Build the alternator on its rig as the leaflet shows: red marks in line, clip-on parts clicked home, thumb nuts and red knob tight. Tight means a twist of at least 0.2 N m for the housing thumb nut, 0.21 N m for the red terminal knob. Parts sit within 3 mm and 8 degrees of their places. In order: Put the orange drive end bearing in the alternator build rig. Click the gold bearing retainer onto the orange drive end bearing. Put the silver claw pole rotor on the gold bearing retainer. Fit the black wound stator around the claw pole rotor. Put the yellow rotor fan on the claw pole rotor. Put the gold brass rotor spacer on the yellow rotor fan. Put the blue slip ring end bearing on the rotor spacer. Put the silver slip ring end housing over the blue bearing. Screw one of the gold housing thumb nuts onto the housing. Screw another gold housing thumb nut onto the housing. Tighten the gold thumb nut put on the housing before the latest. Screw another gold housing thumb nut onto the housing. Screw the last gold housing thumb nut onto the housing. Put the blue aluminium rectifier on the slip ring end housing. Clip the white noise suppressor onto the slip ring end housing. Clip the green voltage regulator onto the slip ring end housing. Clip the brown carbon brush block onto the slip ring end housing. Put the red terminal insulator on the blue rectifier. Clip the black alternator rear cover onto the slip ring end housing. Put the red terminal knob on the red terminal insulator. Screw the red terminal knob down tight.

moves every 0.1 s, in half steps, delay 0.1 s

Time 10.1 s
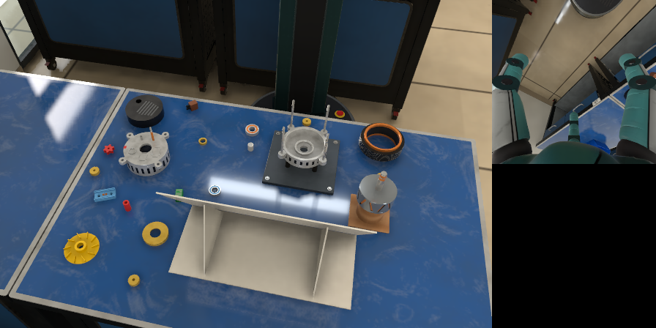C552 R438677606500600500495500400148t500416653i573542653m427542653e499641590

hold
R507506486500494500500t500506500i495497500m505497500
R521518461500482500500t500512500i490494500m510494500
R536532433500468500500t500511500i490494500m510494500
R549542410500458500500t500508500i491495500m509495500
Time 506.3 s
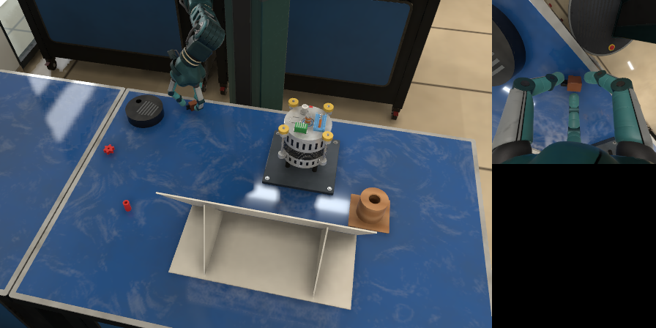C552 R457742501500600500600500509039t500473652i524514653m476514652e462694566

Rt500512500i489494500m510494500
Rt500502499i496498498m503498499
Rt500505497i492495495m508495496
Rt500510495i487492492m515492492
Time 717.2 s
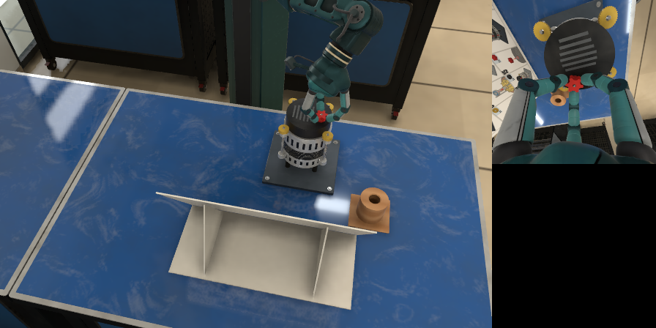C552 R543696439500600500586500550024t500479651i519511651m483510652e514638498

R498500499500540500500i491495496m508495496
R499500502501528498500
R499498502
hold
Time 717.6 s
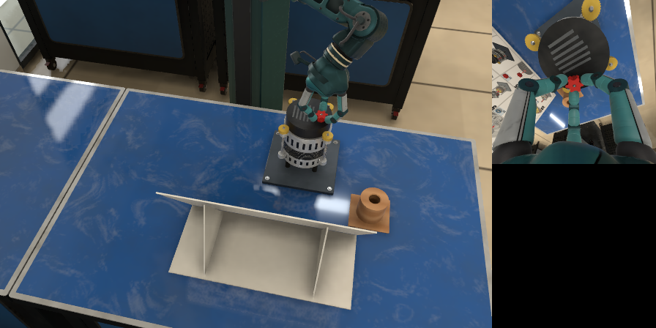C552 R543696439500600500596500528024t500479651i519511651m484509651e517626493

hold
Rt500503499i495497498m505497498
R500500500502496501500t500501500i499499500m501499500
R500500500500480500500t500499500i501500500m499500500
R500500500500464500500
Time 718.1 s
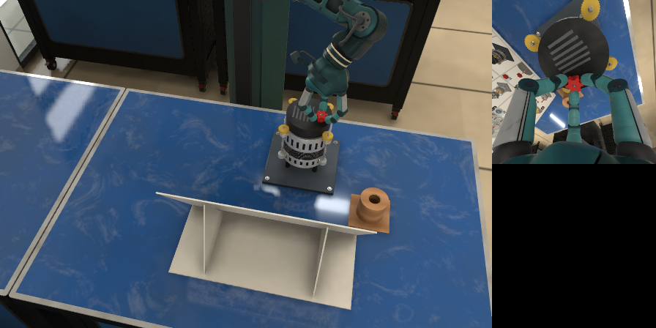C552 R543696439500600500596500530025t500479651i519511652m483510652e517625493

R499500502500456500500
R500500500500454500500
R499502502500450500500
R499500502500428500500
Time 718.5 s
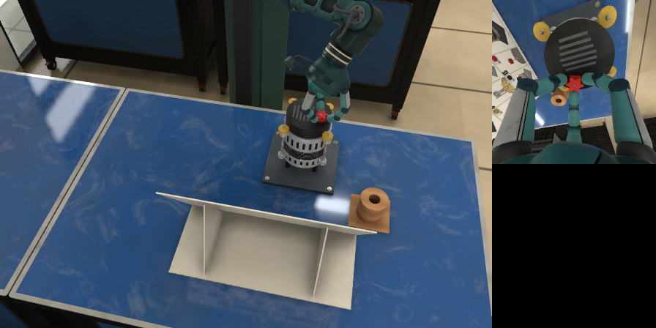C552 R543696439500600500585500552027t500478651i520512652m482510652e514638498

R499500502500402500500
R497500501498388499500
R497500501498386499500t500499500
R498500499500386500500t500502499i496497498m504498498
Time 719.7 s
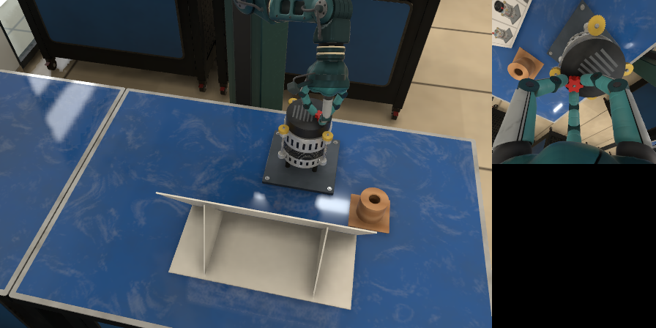C552 R543696439500600500514500599024t500480651i518510651m483510652e505655506

R501500498499610502500t500503499i496498499m506497498
R498498499499586502500i494497497m507496497
R498498499501558503500i494497498m505497498
R498500499502544501500
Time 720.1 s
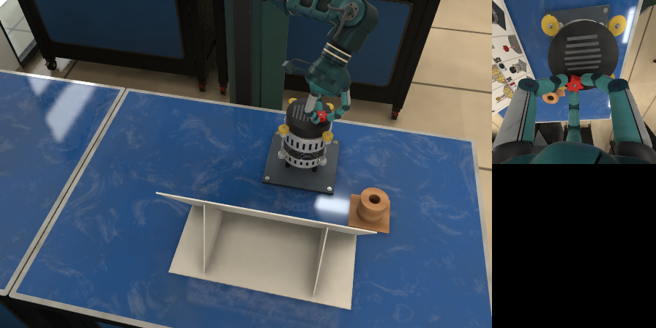C552 R543696439500600500574500567024t500479651i519511652m483510651e513642500

R500500500500540500500t500504498i493496497m506497497
R500500500500540500500t500505498i492495496m507496497
R499498502500534500500t500503499i495497498m504498498
Rt500501500i499500500m500500501
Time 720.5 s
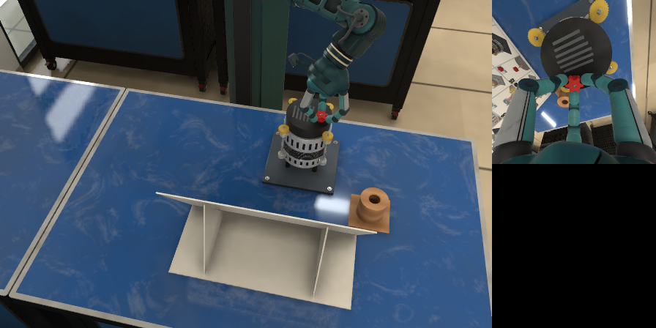C552 R543696439500600500593500536024t500479651i519511652m484509651e517629495

R500500500500496500500t500499500i501500500m499501500
R500500500501474498500
R499500502501460498500
R499500502500454500500
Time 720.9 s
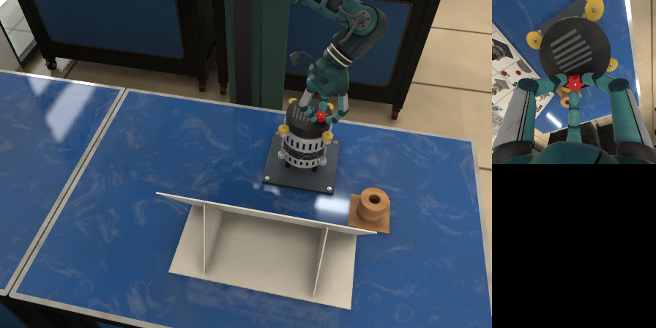C552 R543696439500600500594500533027t500478652i520512652m483510652e516629495

R500500500499454502500
R500502500500442500500
R499502502500416500500
R497500501500396500500
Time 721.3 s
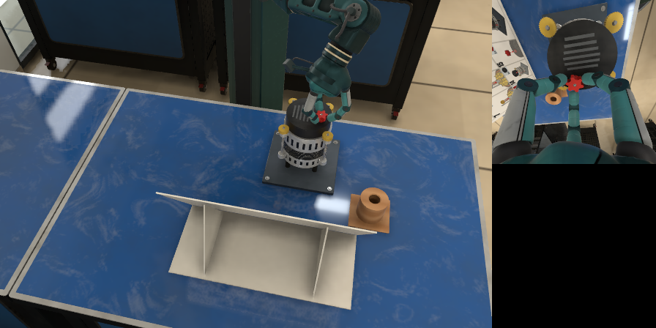C552 R544696439500600500574500568028t500478651i520512652m482510651e513642500

R497500501500388500500
R497500501500386500500
R499500502500386500500t500503499i495497498m505497498
R498500499499406497500t500506498i490494496m509495496
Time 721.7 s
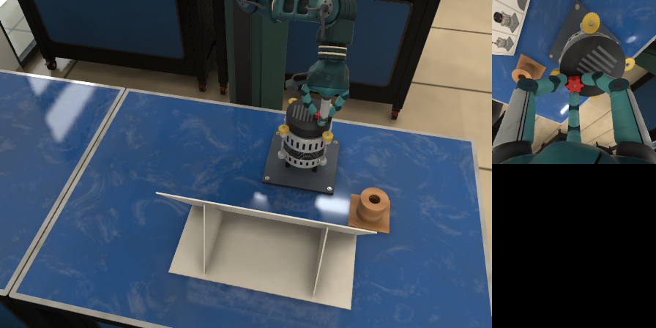C552 R543696439499600501504500600028t500478651i520512652m482511652e504655506

R499500497499450497500t500506498m510494496
R498500499501506498500m509495496
R498500499500564500500
R500500500502600501500
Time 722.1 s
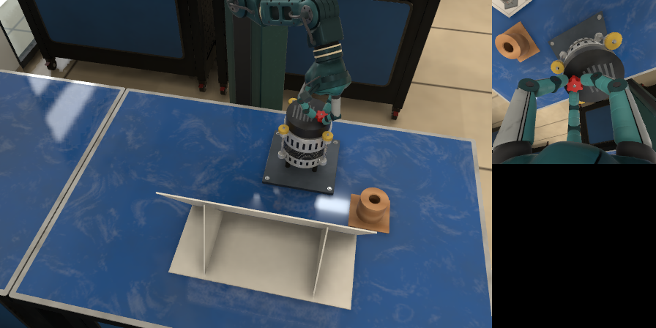C552 R543696439500600500467500594024t500480651i518510651m483510651e500658506

R500500500500612500500
R501500498500616500500
R501500498499616502500
R501498498499602502500
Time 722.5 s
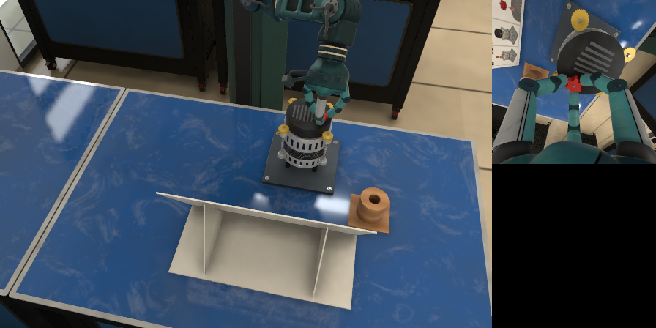C552 R543696439501600500542499591024t500480651i518510651m483510651e508651504

R498498499501574503500
R498500499502552501500
R500500500500542500500
R500498500500540500500
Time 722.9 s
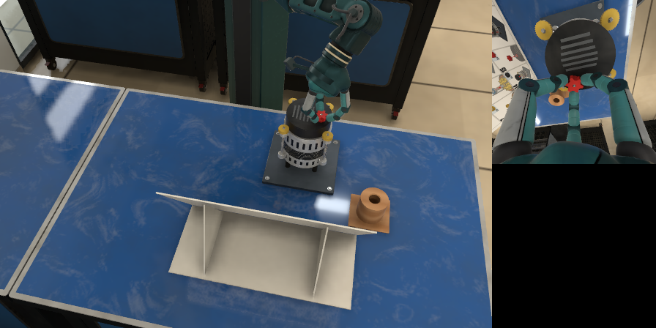C552 R543696439500600500585500553024t500480651i518511651m483510651e514638498

R500500500500540500500
R497500501500528500500i491495496m507496497
R499498502500512500500
hold
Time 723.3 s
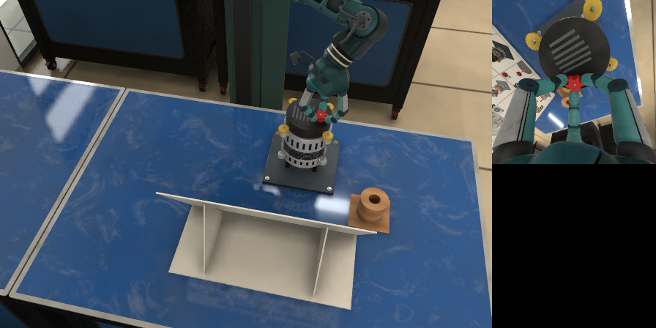C552 R543696439500600499595500530024t500479651i519511652m484509651e517626494

hold
Ri493496496m506496497
R500500500501496498500t500502499i497498499m503498499
R500500500500482500500t500499500i501500500m499500500
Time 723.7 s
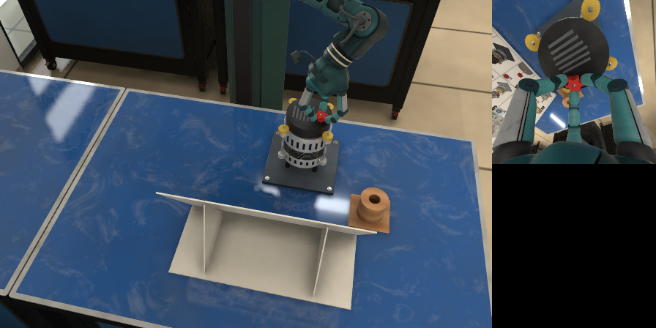C552 R543696439500600500596500529024t500479651i519511651m484510651e518624493

R500500500500466500500
R499500502500456500500
R497500501500454500500
R500500500500450500500
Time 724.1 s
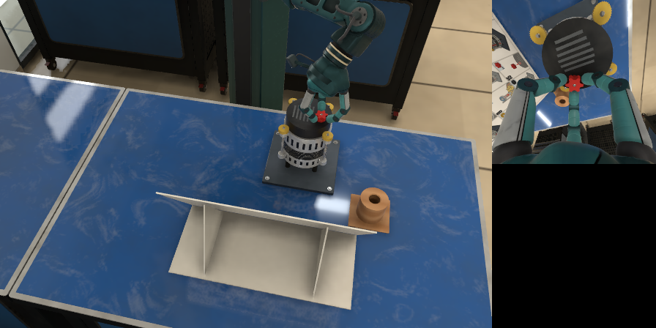C552 R543696439500600500587500548027t500478652i520512652m482510652e515636497

R500500500500426500500
R499502502500402500500
R497502501500390500500
R497500501500386500500t500499501m500500501
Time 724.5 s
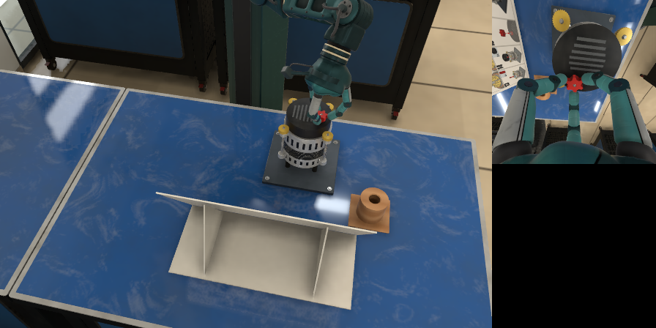C552 R544696439500600500551500586027t500478652i520512652m482510651e509649503

R498500499500384500500t500502499i495497498m504498498
R498500499498394499500t500506497i491495496m508495496
R498500499499434497500t500507497i491495496m510494495
R498498499499482497500
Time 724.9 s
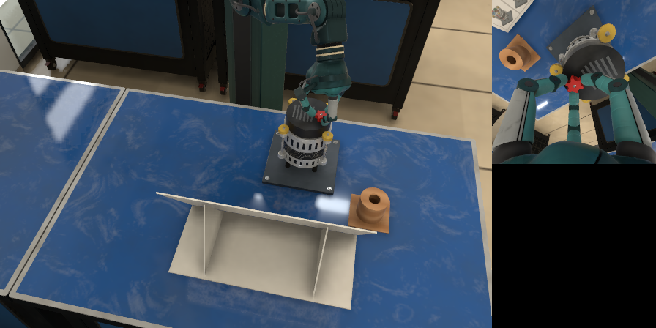C552 R543696439499600500473500596025t500480651i518511651m482510651e501658506

R498500499501542498500
R498500499502588501500
R500500500502610501500
R501498498500616500500
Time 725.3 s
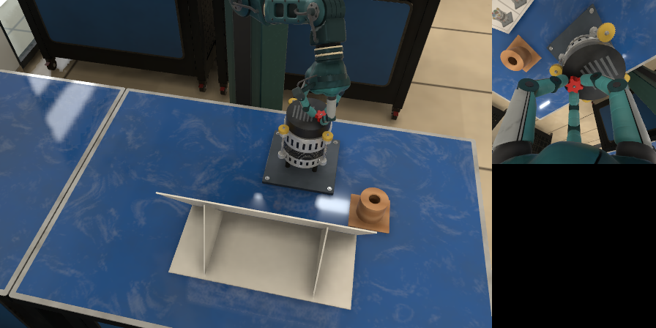C552 R543696439500600500483500599024t500480651i518510651m483510651e502657506

R501498498499616502500
R501498498499610502500
R499498497499584502500
R498500499500558500500
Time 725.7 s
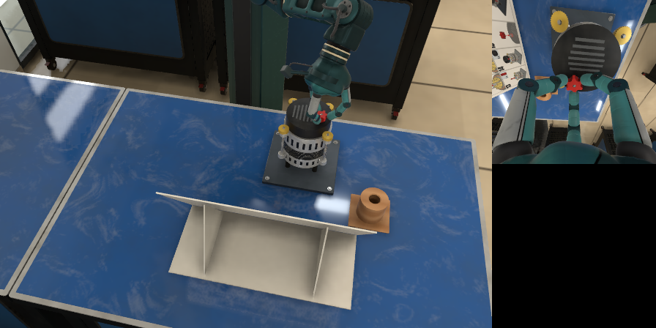C552 R543696439500600500561500579024t500480651i518511651m483510651e511645501

R500500500500544500500i491495496
R500500500500542500500
R501500498500542500500
R498500499500534500500t500503499i495497498m505497498
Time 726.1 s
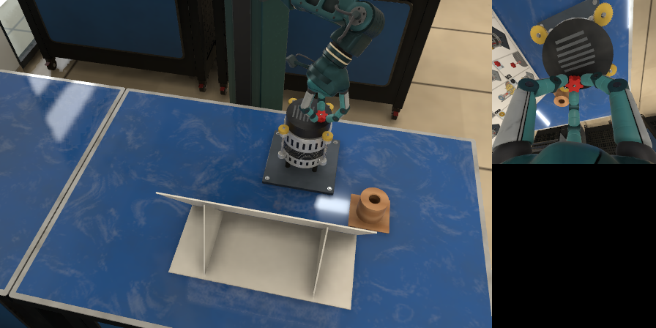C552 R543696439500600499590500543024t500480651i519511651m483510651e516634496

R499498502t500501500i499499500m499500500
R499498502501496498500t500499500i499500500
R500500500501474498500
R500500500500460500500t500501499
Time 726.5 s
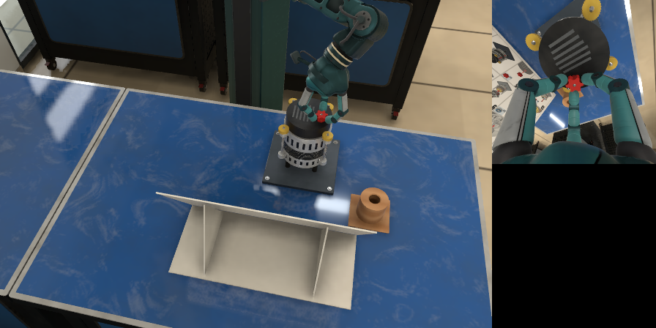C552 R543696439500600499595500530026t500479651i520511652m483510651e517627494

R499500502500456500500
R499500502500454500500i498499499
R500502500500442500500t500501500
R500502500500416500500
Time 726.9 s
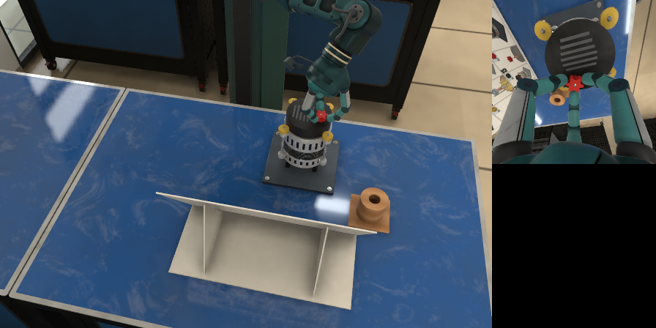C552 R543696439500600500584500555027t500479651i520512652m482510651e513640499

R499500502500394500500t500501500i498499499
R497500501500386500500
R497500501500386500500t500500501
R498500499498386499500t500503499i494497498m505497498
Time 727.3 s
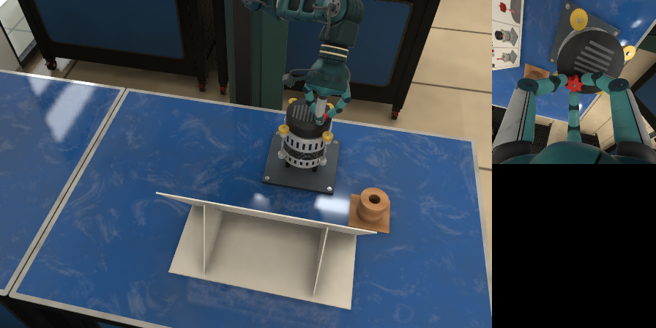C552 R543696439500600501534499594026t500479651i520511652m482510651e506653505

R498500499498408499500t500507497i491495496m510494495
R498500499498452499500i491495496m509495496
R498500499500508500500t500505498m509495496
R498500499503564499500
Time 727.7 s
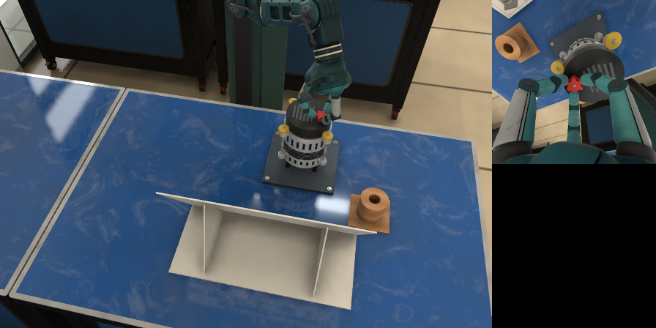C552 R543696439500600499463500593024t500480651i518511651m482510651e500658506

R500500500503598499500
R500500500500612500500
R501500498499616502500
R501500498499616502500
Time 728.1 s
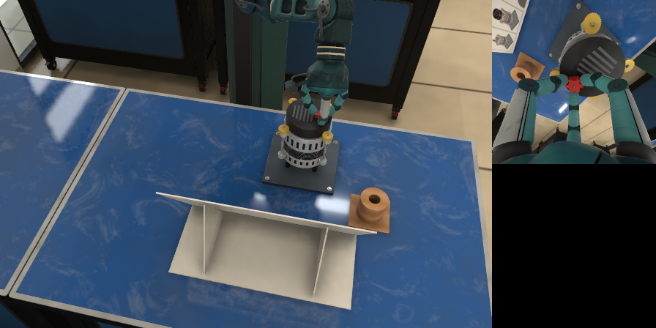C552 R543696439501600501522499598024t500480651i518510651m482510651e505654505

R501498498499602502500
R500498500501574503500
R500498500502552501500
R500498500500542500500
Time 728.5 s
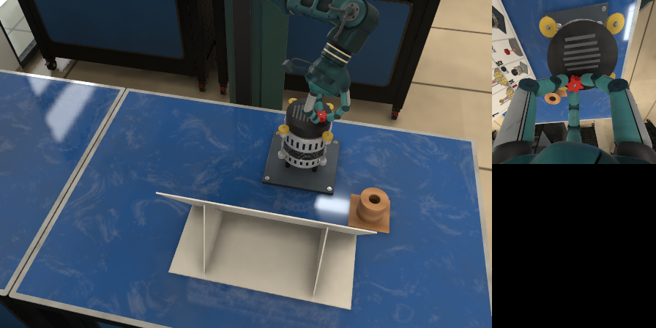C552 R543696439500600500580500560024t500480651i519511651m483510651e513640499

R500500500500542500500
R500500500502540501500
R499498502502528501500
Ri489494495m506497497
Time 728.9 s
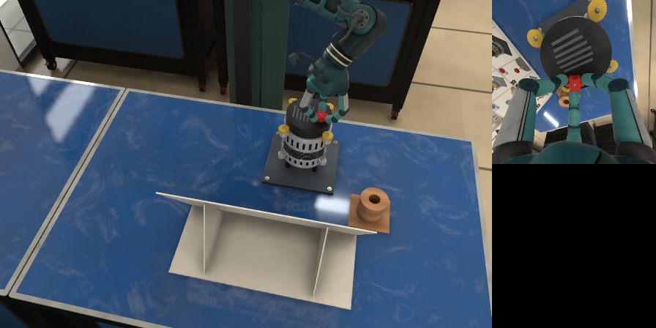C552 R543696439500600500594500534024t500480651i519511651m484509651e517627494

hold
hold
R499500502
Rt500504498i492495496m506497497
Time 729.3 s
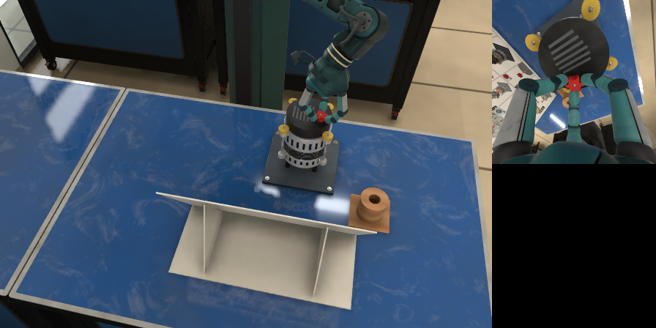C552 R543696439500600500596500529024t500480651i519511651m484510651e518623493

Rt500502499i497498499m503499499
Rt500499500i501500500m500500501
R500500500500484500500m499500500
R500500500500466500500
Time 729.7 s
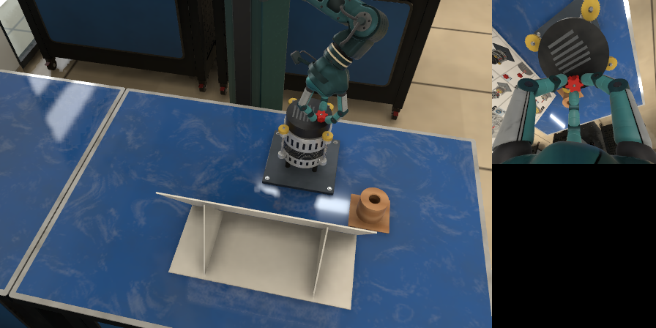C552 R543696439500600500595500530026t500478651i520511652m483510652e518623493

R499500502500456500500t500501500
R499500502500456500500m501500500
R499500502500454500500
R500500500500432500500
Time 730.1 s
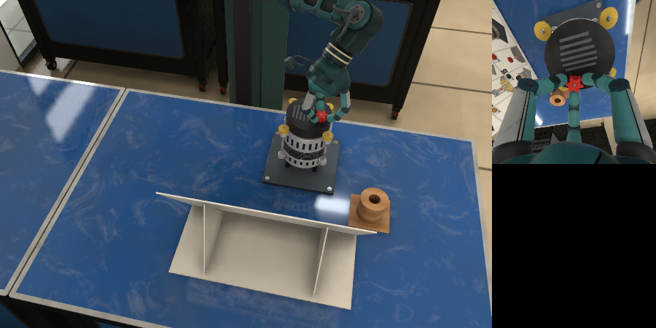C552 R543696439500600500584500554027t500478652i520512652m482510651e514638498

R500502500500404500500m502499499
R497502501500390500500
R497500501500386500500t500499501i501500501m499501501
R497500501500386500500t500502499i497498499m503498499
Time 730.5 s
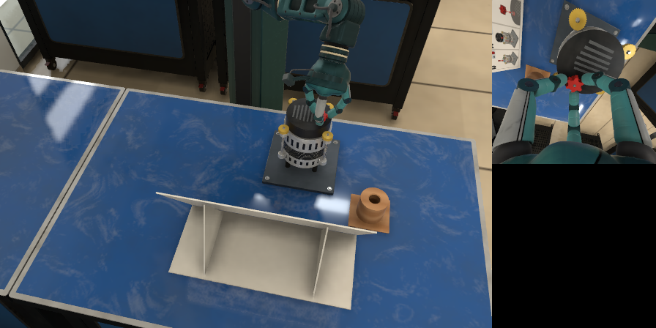C552 R543696439499600500526500597027t500479652i520512652m482510651e508651504

R498500499501390498500t500506498i492496497m507496497
R498500499499424497500t500507497i490494496m510494496
R498500499499470497500
R498500499500532500500m510494495
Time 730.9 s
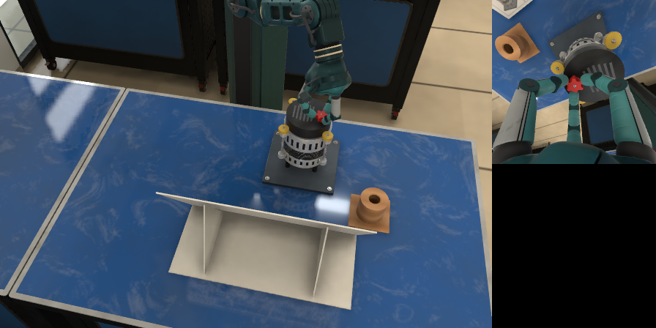C552 R543696439500600500465500594024t500480651i519511651m482510652e500658506

R498500499502582501500
R500500500500608500500
R500500500500614500500
R500500500500614500500m509495496
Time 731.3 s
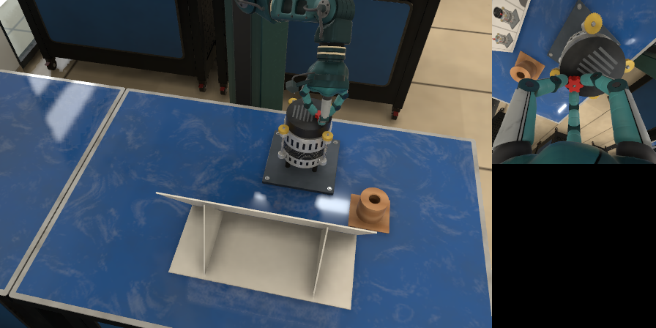C552 R543696439500600500520500598024t500480651i518511651m483510651e504655506

R501500498499612502500
R499498497499592502500
R498498499499564502500
R498498499500546500500
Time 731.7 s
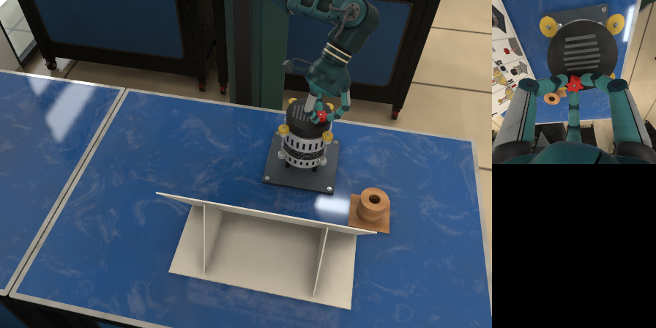C552 R543696439500600500576500565024t500480651i518511652m483510651e513642500

R500500500500542500500
R501500498501542498500
R500500500501536498500t500504498i494497497m505497497
R499498502500520500500t500501500i498499500m501500500
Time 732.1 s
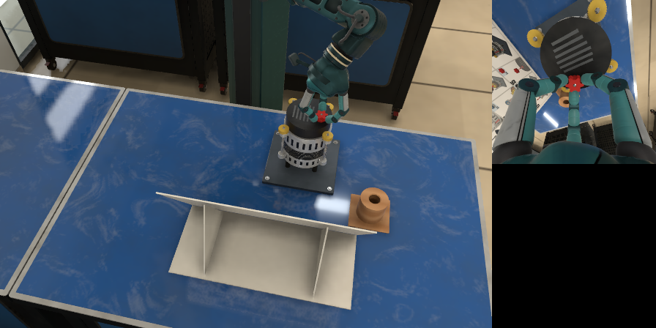C552 R543696439500600500594500534024t500480651i519511652m484509651e516630495

R499498502500500500500t500499500i499500500m498501501
R501500503500478500500
R499500502500462500500i499500499
R499500502500456500500
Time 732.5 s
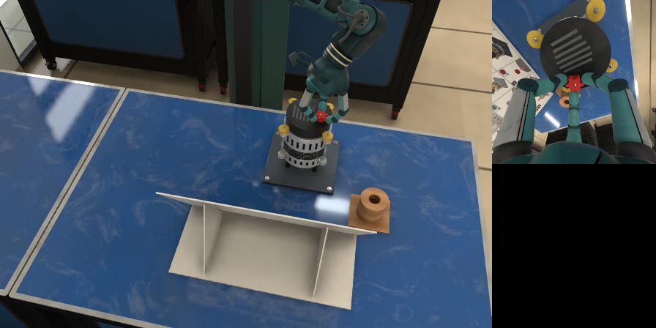C552 R543696439500600500592500539027t500478651i520512652m482510652e516630495

R500500500500454500500m500500499
R500502500500446500500
R500502500500422500500
R499500502500398500500
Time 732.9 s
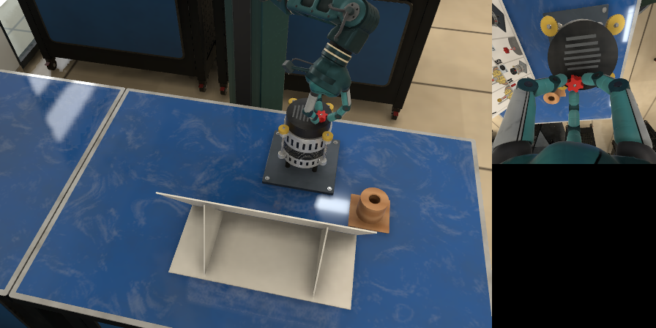C552 R543696439500600500571500571027t500478651i520512652m482510651e513642500

R497500501500388500500
R497500501500386500500t500497501i501501500m501499501
R498500499500386500500t500498501m498501501
R498500499498400499500t500502500i497498499m503499499
